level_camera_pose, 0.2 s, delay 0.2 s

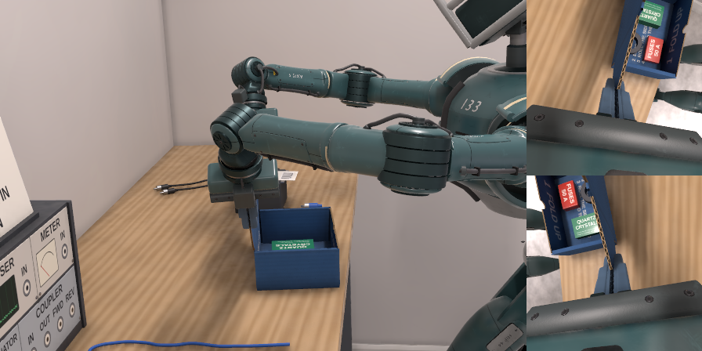R -39 441 1605, 2 87 -48, -100 3 2, 2. L -46 439 1264, 4 87 49, 100 -4 -1, 2. Base. Camera 595, -1 28 96, 100 5 0
R490610651502587452400503502002 L489610566504587549600496499002 B500500500

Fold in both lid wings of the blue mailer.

R493610650491588453402502521000 L492610567493588548598497519000
